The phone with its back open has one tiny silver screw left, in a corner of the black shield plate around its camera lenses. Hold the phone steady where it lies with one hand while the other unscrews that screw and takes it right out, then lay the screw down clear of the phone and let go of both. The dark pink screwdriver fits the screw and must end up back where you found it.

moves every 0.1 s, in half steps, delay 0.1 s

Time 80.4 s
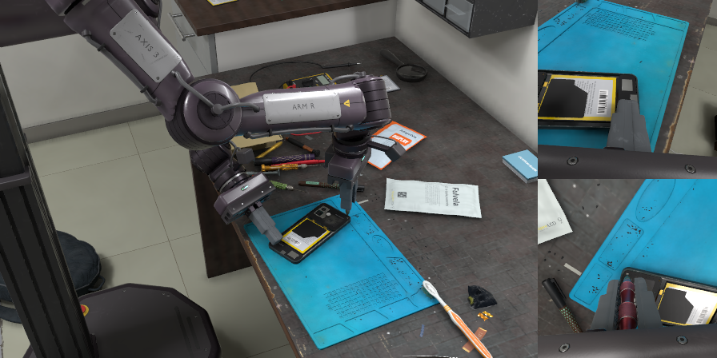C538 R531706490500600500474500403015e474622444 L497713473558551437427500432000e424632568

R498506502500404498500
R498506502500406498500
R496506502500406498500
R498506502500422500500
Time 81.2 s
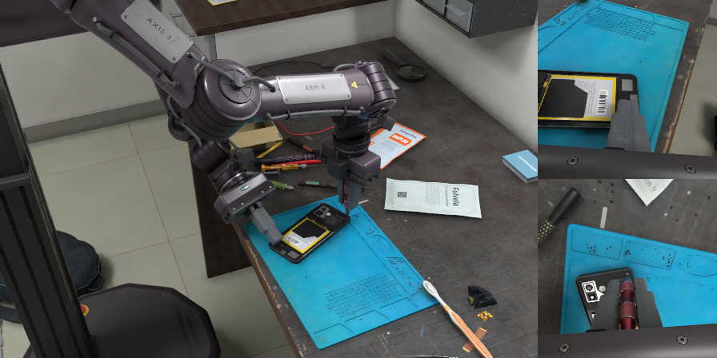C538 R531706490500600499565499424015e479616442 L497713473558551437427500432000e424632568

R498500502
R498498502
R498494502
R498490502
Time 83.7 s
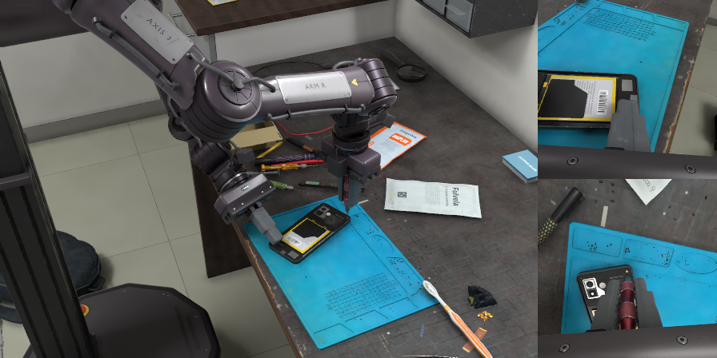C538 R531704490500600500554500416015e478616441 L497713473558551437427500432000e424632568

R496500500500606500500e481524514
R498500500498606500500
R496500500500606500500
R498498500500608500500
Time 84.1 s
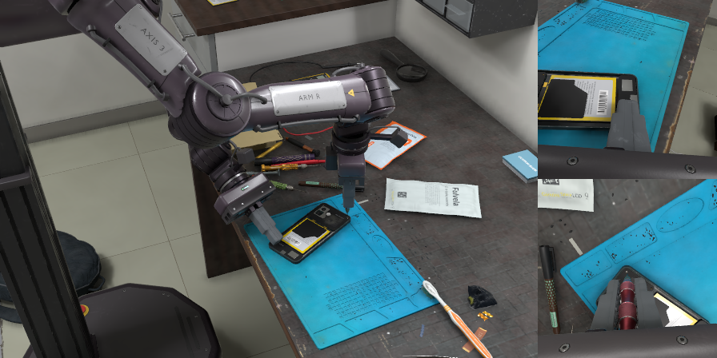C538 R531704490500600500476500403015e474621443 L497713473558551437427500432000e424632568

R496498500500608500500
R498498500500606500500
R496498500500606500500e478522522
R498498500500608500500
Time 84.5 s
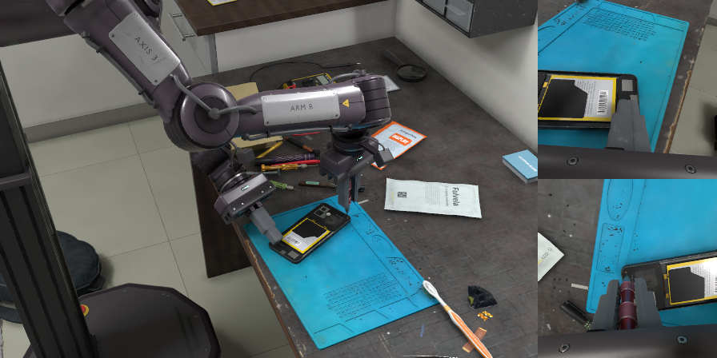C538 R531704490500600500413500451015e469626446 L497713473558551437427500432000e424632568

R496498502500608500500
R498498500500606500500
R498500500500606500500
R498498500500606500500
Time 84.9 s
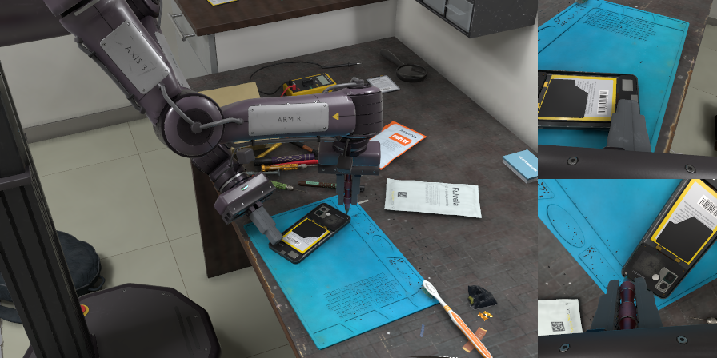C538 R531704490500600500405500531015e463631451 L497713473558551437427500432000e424632568

R496498502500606500500e465524534
R498498502500608500500
R496498502500606500500
R498498500500606500500
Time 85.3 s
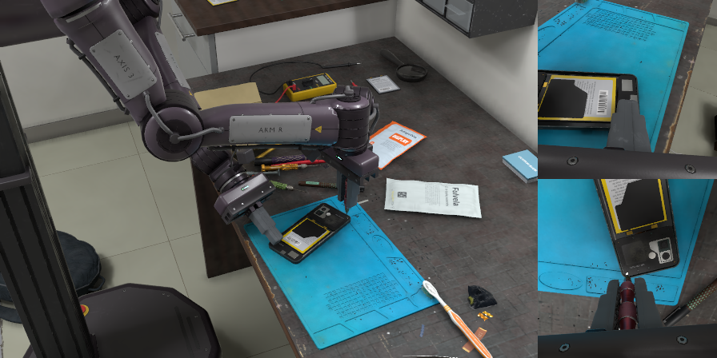C538 R530704490500600500458500591015e455636458 L497713473558551437427500432000e424632568

R498498500500606500500
R498498500500606498500
R498498502500606498500
R500498502500606500500
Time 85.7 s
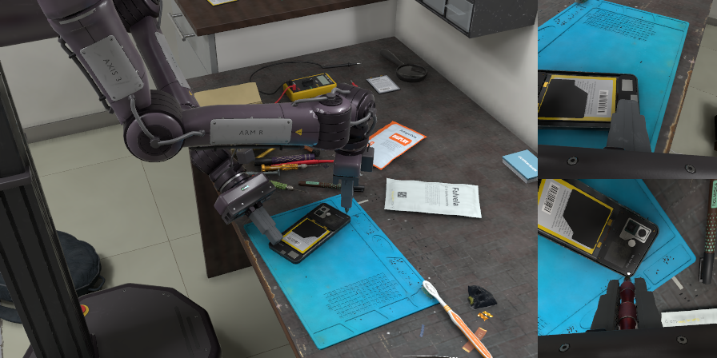C538 R530704490500600500538500592015e448638462 L497713473558551437427500432000e424632568

R500498502500606500500
R500500500500606500500
R500498500500606500500
R500498500500606500500
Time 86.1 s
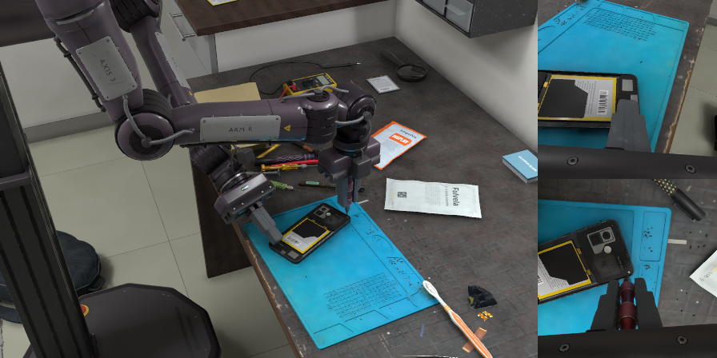C538 R531704490500600501594500535015e444639465 L497713473558551437427500432000e424632568

R500498502498604500500
R500498500498606500500
R498498500500606498500
R498498500500606498500
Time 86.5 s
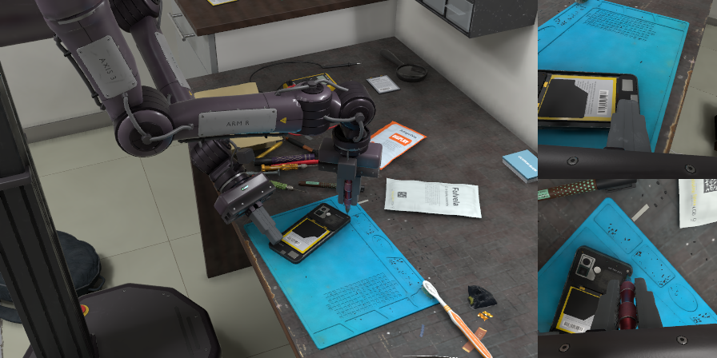C538 R531704490500600501590500456015e443639468 L497713473558551437427500432000e424632568

R498498500500606500500e507498509
R500498498500606500500
R500500498500606500500
R498500500500598500500e526488536
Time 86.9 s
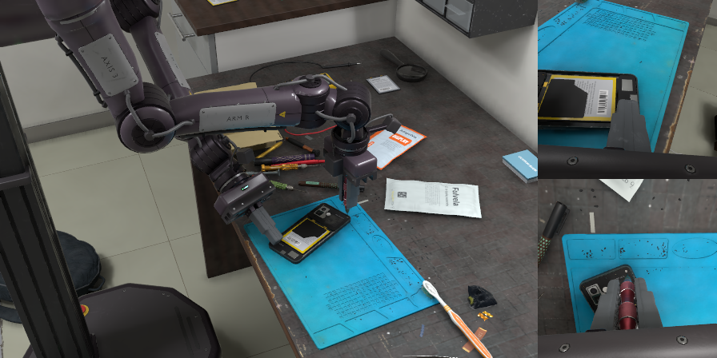C538 R531704490501600501529501404015e445639471 L497713473558551437427500432000e424632568

R496502500498562500500
hold
hold
hold
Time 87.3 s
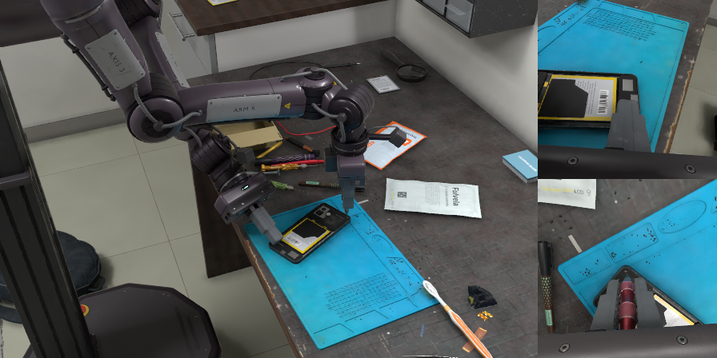C538 R531705490500600500501500400015e447638474 L497713473558551437427500432000e424632568

hold
hold
R500500504
R501500506
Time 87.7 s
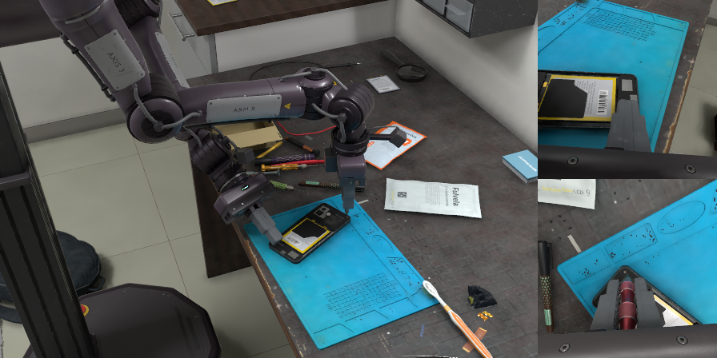C538 R531705490500600500502500400015e447638474 L497713473558551437427500432000e424632568

R500502504
hold
R498504500
R498504500 L494508505
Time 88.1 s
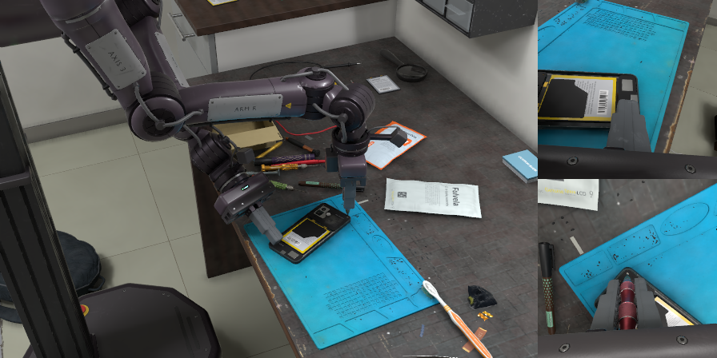C538 R531706491501600500502500400015e447637475 L497713473558551437427500432000e424632568

R498502500
hold
L498510504
hold
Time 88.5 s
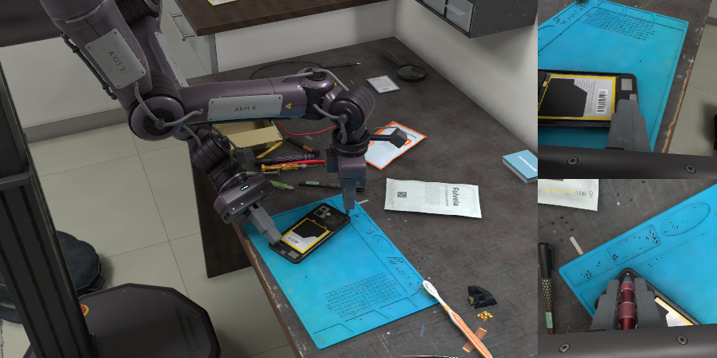C538 R531706491501600500502500400015e447637475 L497713473558551437427500432000e424632568

hold
R496502500
R494502499
hold
hold
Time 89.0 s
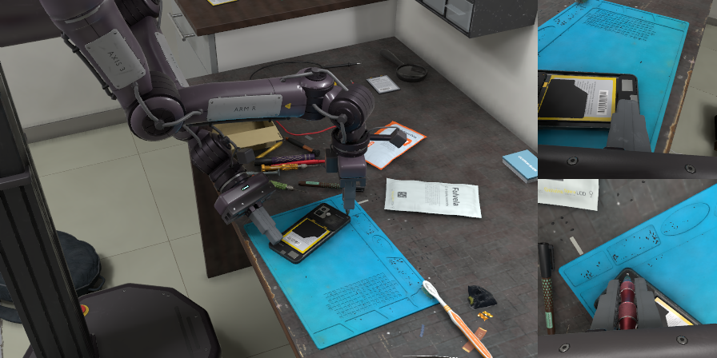C538 R531706491501600500502500400015e447637475 L497713473558551437427500432000e424632568

R496502500
R498502500
hold
hold
R498502500500480502500
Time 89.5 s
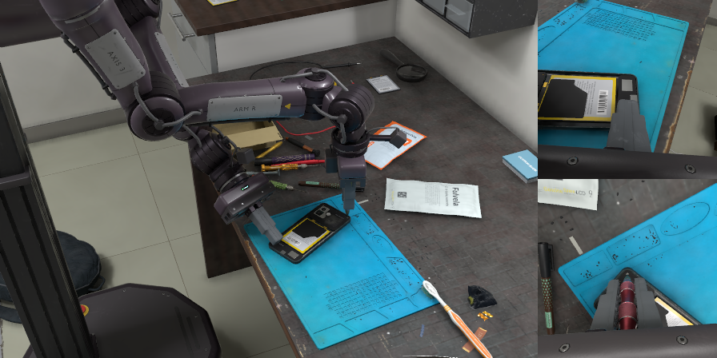C538 R531706491501600500502500400015e447637475 L497713473558551437427500432000e424632568

R498506500500442502500
R498508500500414500500
R496508502500406498500
R498508502500404500500 L496510504
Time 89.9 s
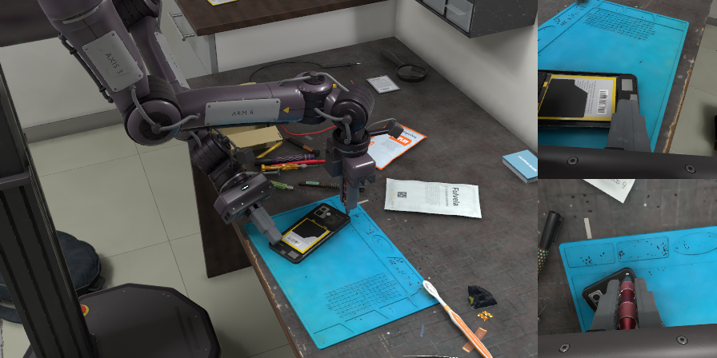C538 R531706491501600499554499416015e446638472 L496713473558551437427500432000e424632568

R498508502500404502500
R496508500502404500500
R496508502502404500500
R496506502500406500500
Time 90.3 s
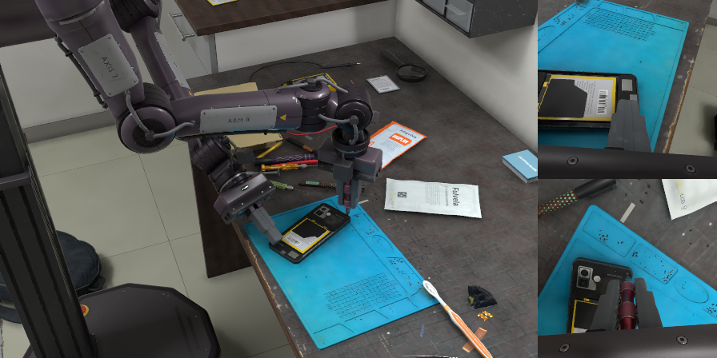C538 R531706491500600500596500472015e444639468 L497713473558551437427500432000e424632568

R496506502500404500500
R496506502500404500500
R496506502500404500500
R496506502502404500500
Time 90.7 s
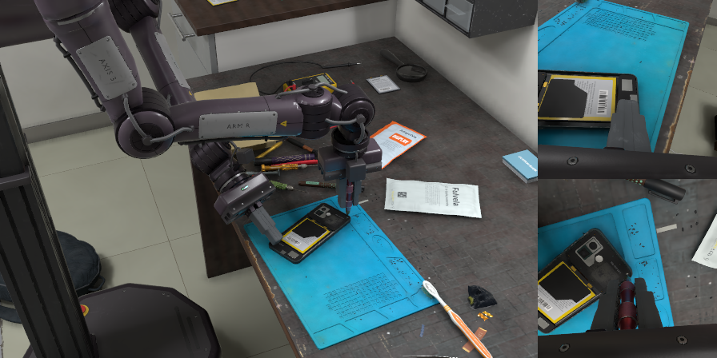C538 R531706491501600499591500541015e445639465 L497713473558551437427500432000e424632568

R496506502502404500500
R496506502500404500500
R496506502500404500500
R496504502500404502500
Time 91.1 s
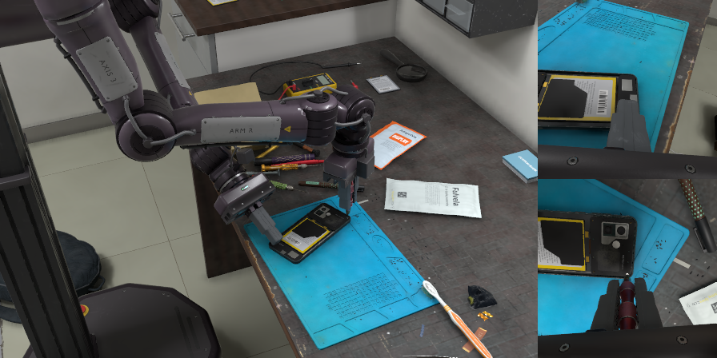C538 R531706490501600500542500591015e446639463 L497713473558551437427500432000e424632568

R496504502500404502500
R496504502500404500500
R496504502500404500500
R496504502500404500500
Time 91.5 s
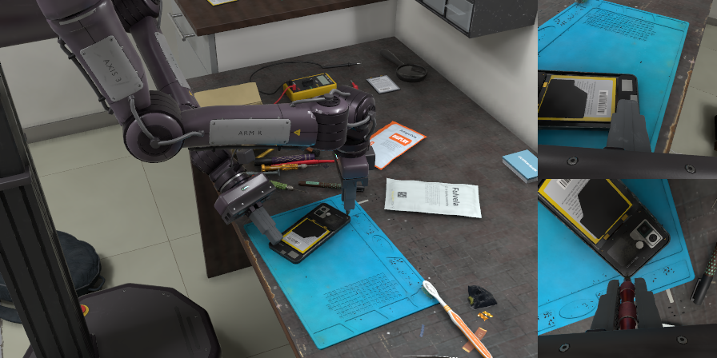C538 R531706490500600500472501596015e450638461 L497713473558551437427500432000e424632568

R496504502500404500500
R496504502500404500500
R496502502500404500500
R496502502500404500500
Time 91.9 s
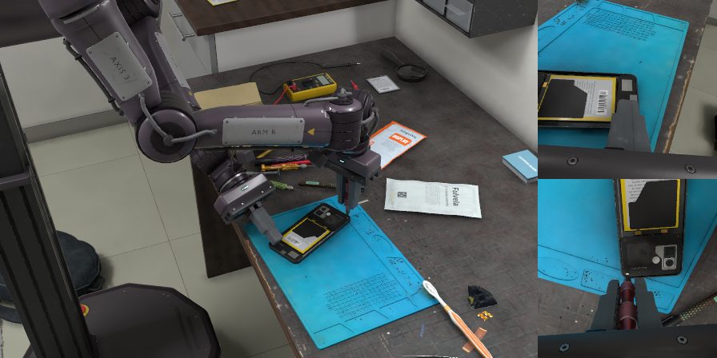C538 R531706490501600500416501554015e456635457 L497713473558551437427500432000e424632568

R498504502500404502500
R498504502500406502500
R498504500502406500500
R496504500502404498500
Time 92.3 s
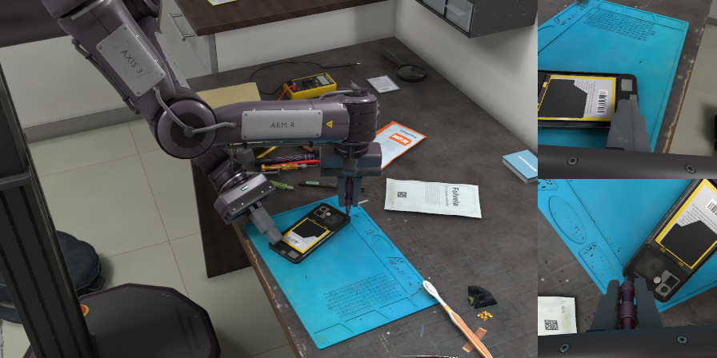C538 R531706490500600500401500486015e464631451 L497713473558551437427500432000e424632568

R496504502500404498500
R498504502500404500500
R498504502500404500500
R498504502500404500500
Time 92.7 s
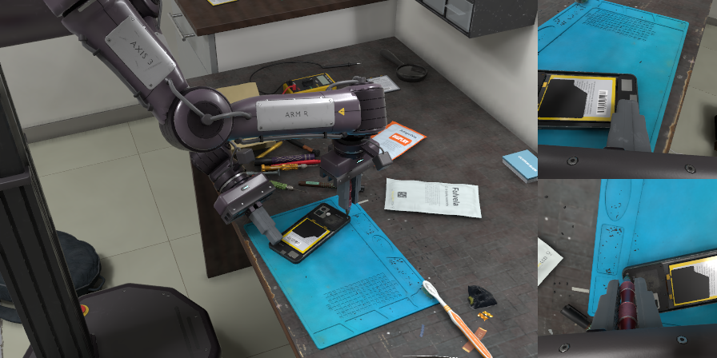C538 R531706490500600500434500425015e470626447 L497713473558551437427500432000e424632568

R498504502500404500500
R498506502500404500500
R496506502502404498500
R496506502502404498500
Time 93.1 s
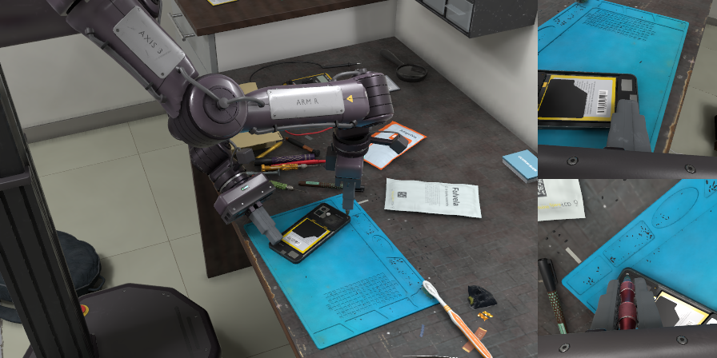C538 R531706490500600500500500400015e474621444 L497713473558551437427500432000e424632568

R498506504500406500500
R498506504500404500500
R498506502502422500500
R498506502502460500500
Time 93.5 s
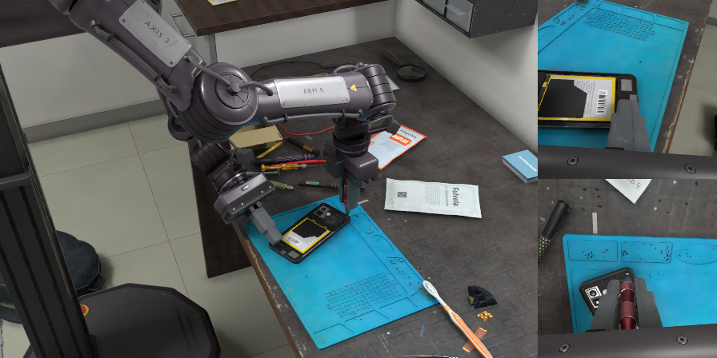C538 R531706490500600500561500421015e478617442 L497713473558551437427500432000e424632568

hold
R496506504500496498500
hold
hold
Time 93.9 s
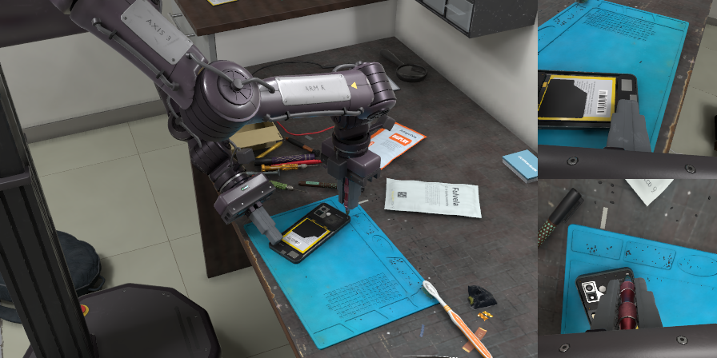C538 R531706490500600499565499424015e478617442 L497713473558551437427500432000e424632568

R498502502
R498500502
R498498502
R496494502
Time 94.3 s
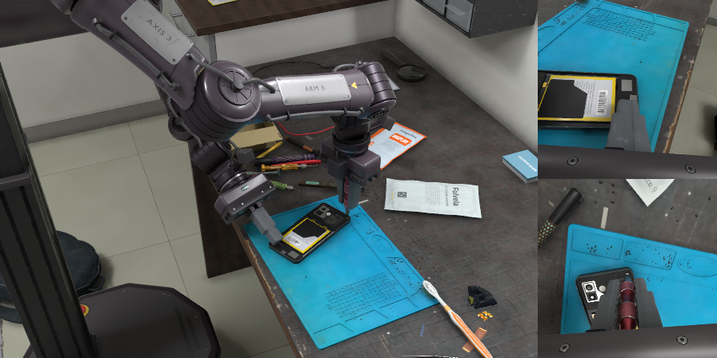C538 R531706490500600499566499424015e478617442 L497713473558551437427500432000e424632568

R496490502
R498488500
hold
hold
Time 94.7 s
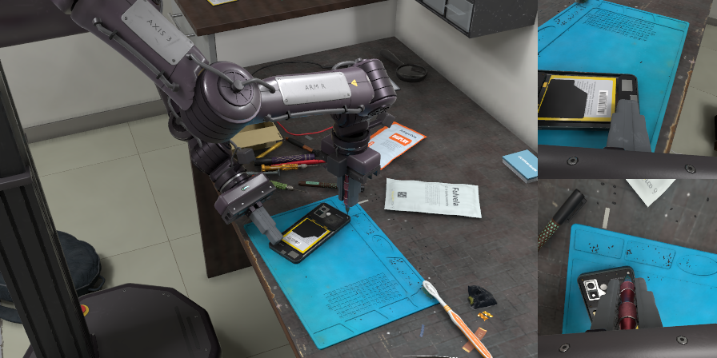C538 R531704491500600500566500425015e478616441 L497713473558551437427500432000e424632568

hold
R498502500
R496504498
R496506498
R498504500
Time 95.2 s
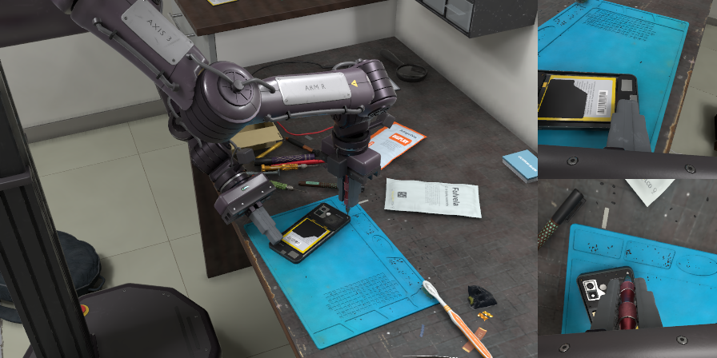C538 R531705490500600500566500425015e478616441 L497713473558551437427500432000e424632568

R498502502
R498502500
R498500500
R498496500
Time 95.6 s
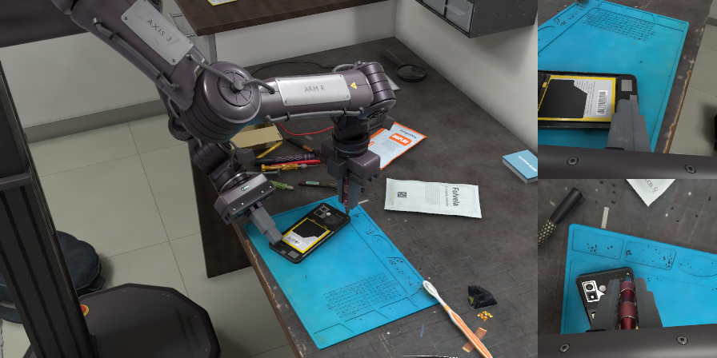C538 R531706490500600500566500425015e478616441 L497713473558551437427500432000e424632568

R498494500
R498492500
R498492500
R498492500
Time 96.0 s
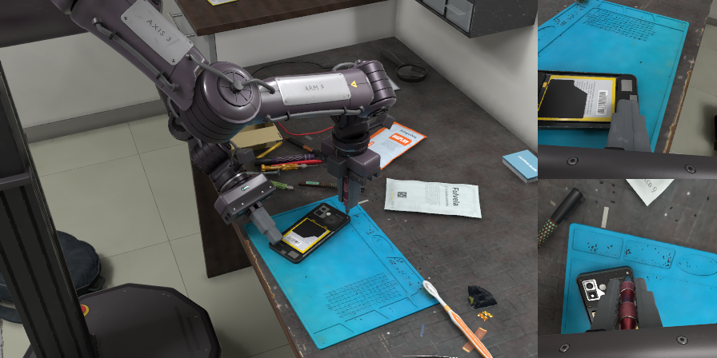C538 R531705490500600500566500425015e478616441 L497713473558551437427500432000e424632568

hold
hold
hold
R498498502500546500500
R498498500502592500500
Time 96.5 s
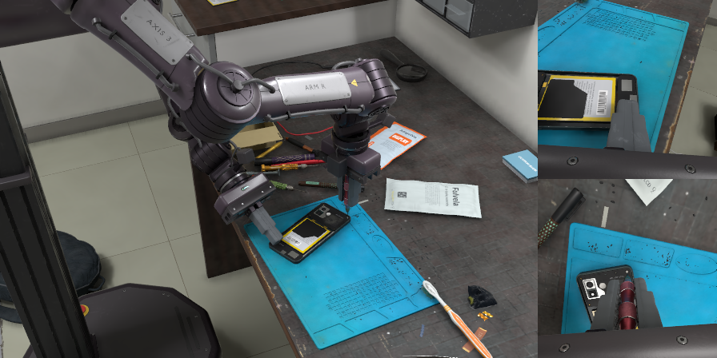C538 R531704490500600500562500422015e478617441 L497713473558551437427500432000e424632568

R496498498500606500500e481522512
R498498498500606500500
R498500500500606500500
R498498500500608500500
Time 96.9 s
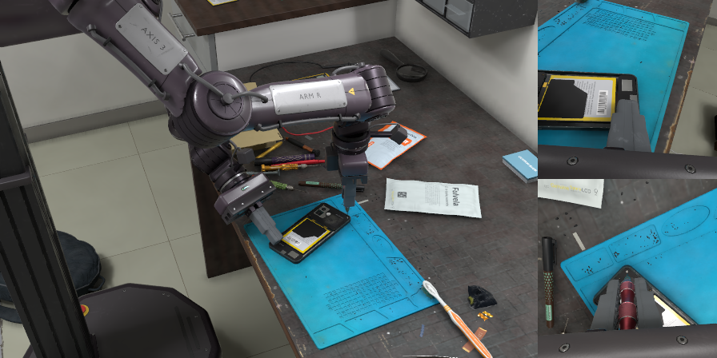C538 R531704490500600500486500401015e474621443 L497713473558551437427500432000e424632568

R496498500500608500500
R498498500500606500500e480522520
R496498500500606500500
R496500500500608500500
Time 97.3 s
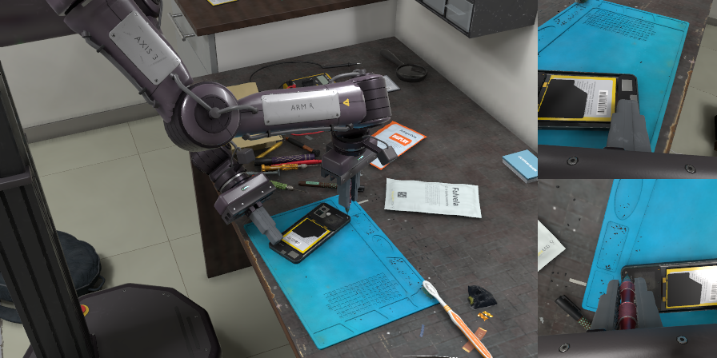C538 R531704490500600500418500443015e469626446 L497713473558551437427500432000e424632568

R498498500500608500500
R498498502500606502500
R496498502500606500500e471522531
R498498500500606500500
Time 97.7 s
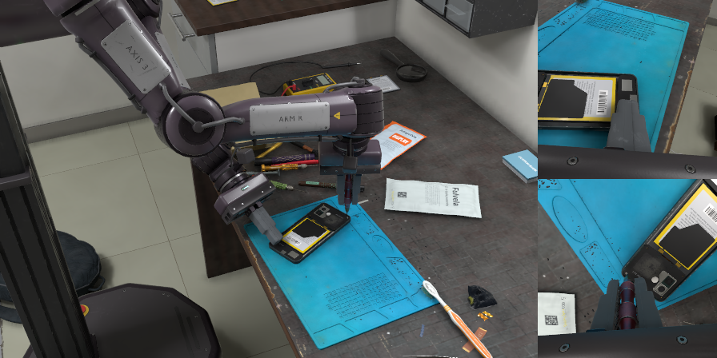C538 R531704490500600500402500521015e463631452 L497713473558551437427500432000e424632568

R496498500500606500500
R498498500500606500500
R498500502500606500500
R498498502500606500500
